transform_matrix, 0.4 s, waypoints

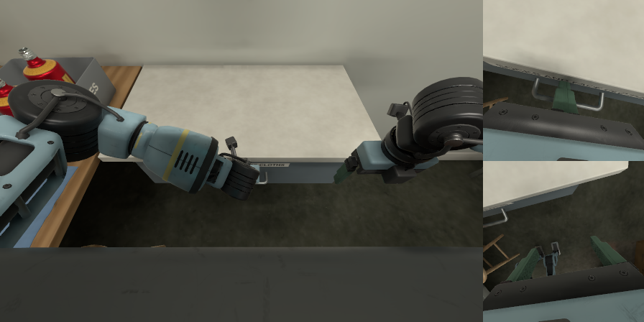R 389 -280 870, 7 -5 -100, -1 -100 5, 100. L 493 12 724, 58 4 -82, 2 -100 -4, 0. Base. Head 0 58. Camera 199 0 1248, 53 0 -85, 0 -100 0
right matrix: 0.998 -0.008 0.066 0.389 -0.005 -0.999 -0.050 -0.280 0.066 0.050 -0.997 0.870; gripper: 0.100
left matrix: 0.818 0.016 0.576 0.493 -0.007 -0.999 0.038 0.012 0.576 -0.035 -0.817 0.724; gripper: 0.000
base: 0.000 0.000 0.000
head: -0.002 1.012

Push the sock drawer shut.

right matrix: 0.998 -0.008 0.066 0.388 -0.005 -0.999 -0.050 -0.280 0.066 0.050 -0.997 0.870
left matrix: 0.815 0.018 0.579 0.491 -0.006 -0.999 0.039 0.012 0.579 -0.036 -0.814 0.726; gripper: 0.015
head: -0.002 1.010
